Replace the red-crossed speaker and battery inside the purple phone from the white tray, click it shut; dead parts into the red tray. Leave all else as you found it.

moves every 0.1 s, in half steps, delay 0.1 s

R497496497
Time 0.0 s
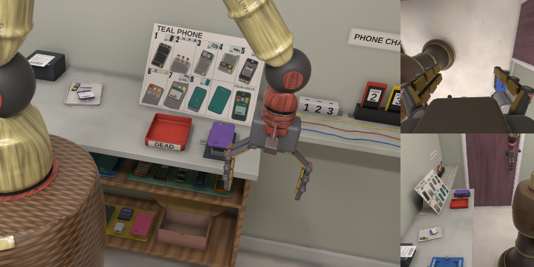C532 R546650438499600500598501480132e475504433

B503500500
B511500500
R498498501 B522500500
B531500500
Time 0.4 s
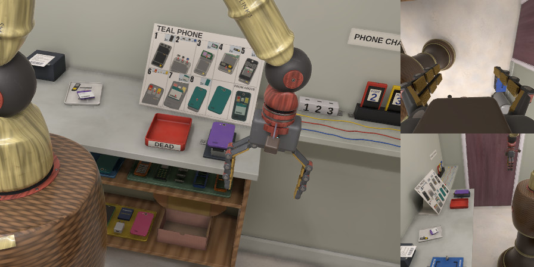C532 R546650440499600500598501480132e476504437

B537500500
B538500500
B535500500
B528500500
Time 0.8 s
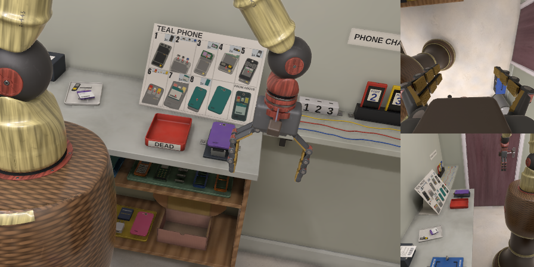C532 R550651457499600499598501480132e479504452

B517500500
hold
hold
R496496495
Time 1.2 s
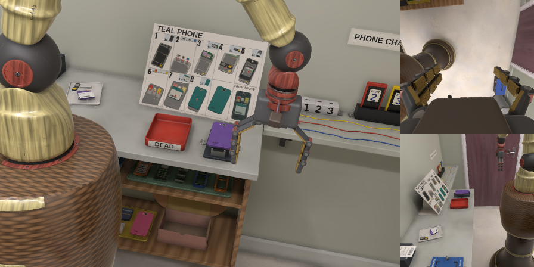C532 R550650460499600500598501480132e480504455

hold
hold
hold
hold
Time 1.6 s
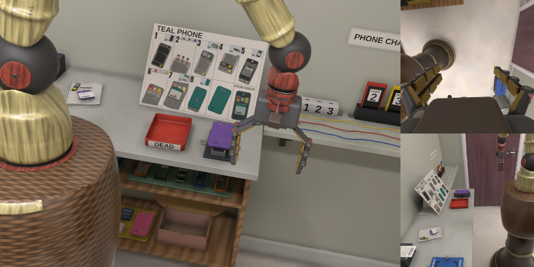C532 R551650461499600500598501480132e480504456

hold
hold
hold
R495500512500500500460
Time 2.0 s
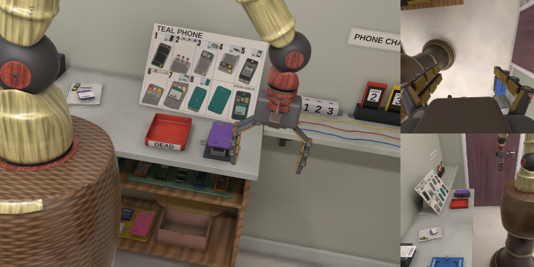C532 R550650460499600500598501480132e480504456

R493506532500500500460
R488516560500500500460
R485522584
R482526602502498499500
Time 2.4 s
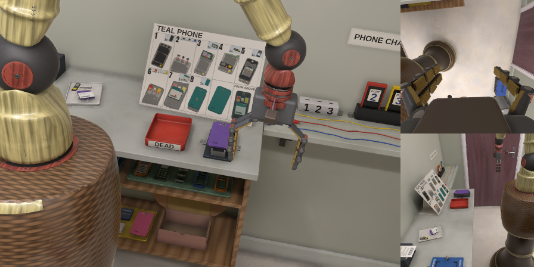C532 R549654471499600499598501479129e481506461

R482528608502498499460
R482528608502498499465
R482528608
R479530608503498500500
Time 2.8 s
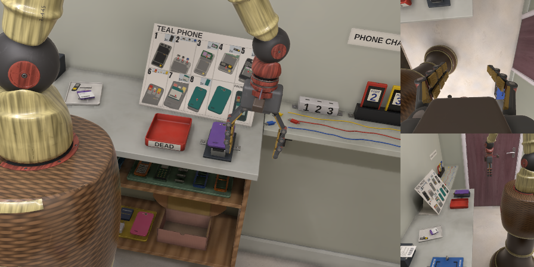C532 R546661497499600498598500480091e483510473

R479528608
R479528608
R482528608
R482530608504498499500
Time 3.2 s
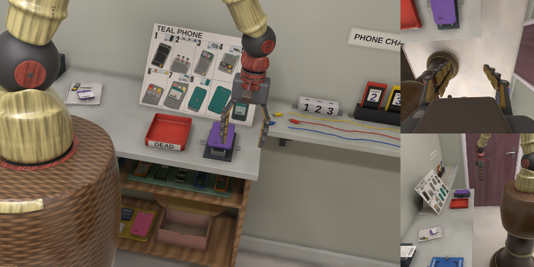C532 R543667516499600498598500481088e485516486

R483528609
R482528611
R480528609
R480530609
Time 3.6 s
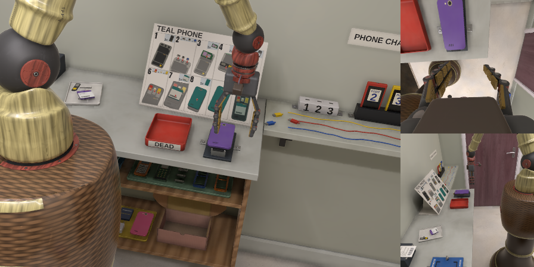C532 R540673539500600499598500482088e486523499

R482528608503498500500
R482530602
R484532592
R488530566
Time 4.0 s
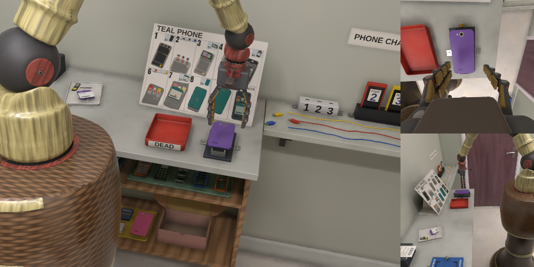C532 R537681560500600499598500482088e486533512

R493522538
R498510513
hold
R499496496502500499500
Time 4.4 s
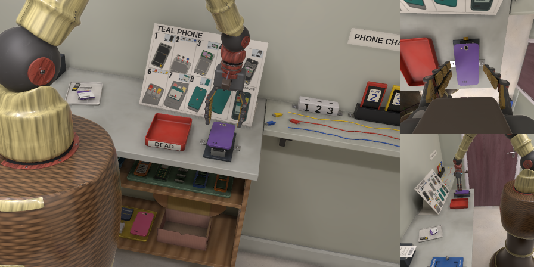C532 R536684566500600500598500482088e486536515

R497496497
R497496500
hold
hold
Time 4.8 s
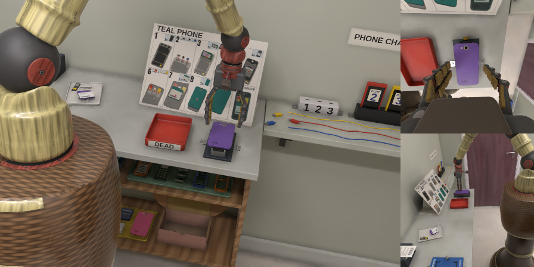C532 R536684566500600500598500482087e486536515

R497494497
R497492497
hold
hold
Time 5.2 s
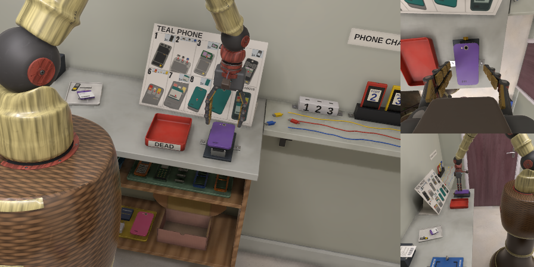C532 R536684565500600500598500482087e486536515

hold
R496510493
R495524488
R493534485
R495530488500498500482
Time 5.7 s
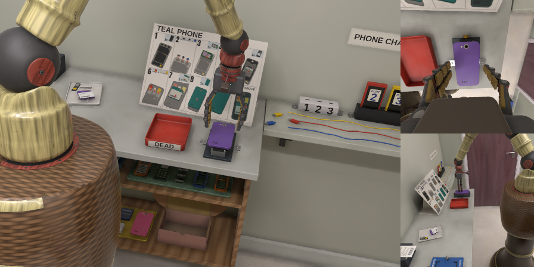C532 R536688564500600500598500482088e487538515

R495524491
R497516497
R499508498
hold
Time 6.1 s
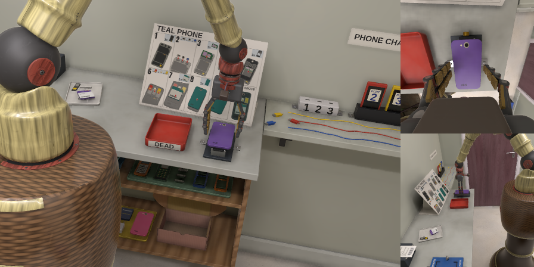C532 R535693563500600500599500483086e489541516

R497496497
hold
hold
hold
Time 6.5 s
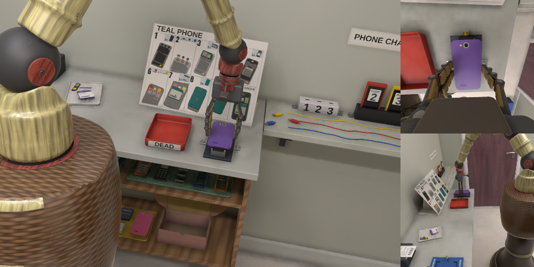C532 R535693563500600500599500483076e489541516

R496492498
R496488498500500500490
R496482498
R499482498
R500480500
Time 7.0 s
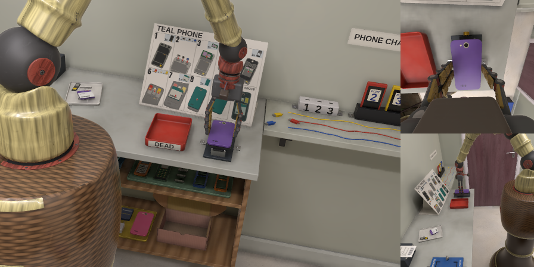C532 R535691563500600500599500483076e488539516

R499478498
R499482498
hold
hold
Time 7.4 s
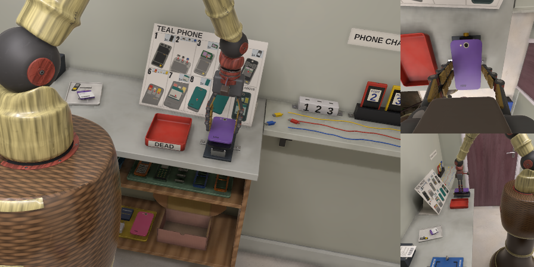C532 R535688563500600500599500483075e487538515

hold
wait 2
R484490500
R467484502
R438482508
